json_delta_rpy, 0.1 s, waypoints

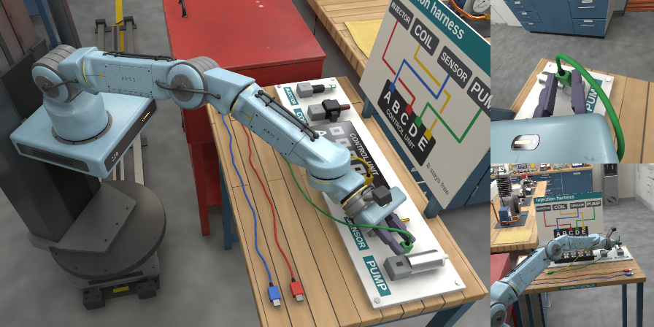R 920 -218 96, 82 -50 -30, -52 -85 -1, 23. Base. Camera 785 -687 744, -22 64 -73, 95 33 1

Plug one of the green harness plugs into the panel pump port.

{"arm": {"position": {"x": 2.8, "y": -5.4, "z": -13.1}, "rotation": {"roll": 0.2, "pitch": -0.4, "yaw": 0.5}, "grip": 0.00}}
